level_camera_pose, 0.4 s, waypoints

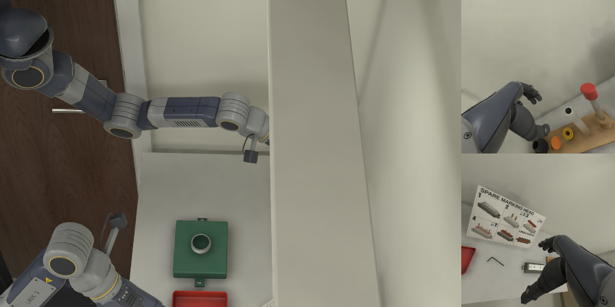R -119 1262 580, 0 100 0, 91 0 -42, 96, tips 15 -12 123, 21 106 124, 4 106 125, -13 107 122, -28 104 102. L 196 1430 1060, 24 97 -3, -97 24 -2, 52, tips 15 -13 124, 24 -80 125, 6 -81 125, -9 -40 66, -21 -39 60. Base. Camera 1664, 2 79 61, 100 -2 0
R470816395500600500591500458096t500500500i500500500m500500500r500500500l500500500 L549858515524597497403524498052t500500500i500500500m500500500r500500500l500500500 B500500500

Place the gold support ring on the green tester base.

L554860517527596497404527497051m500501500l500500501
